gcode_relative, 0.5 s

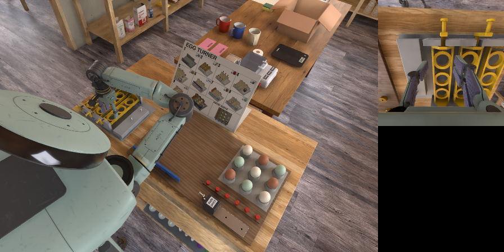R 420 390 76, 0 0 -100, -21 98 0, 58. Base. Camera 144 -388 985, 44 41 -80, 73 -68 4

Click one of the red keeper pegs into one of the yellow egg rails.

G91 G1 X19.2 Y-96.2 Z43.2 A0.0 B0.0 C0.0 S30.1
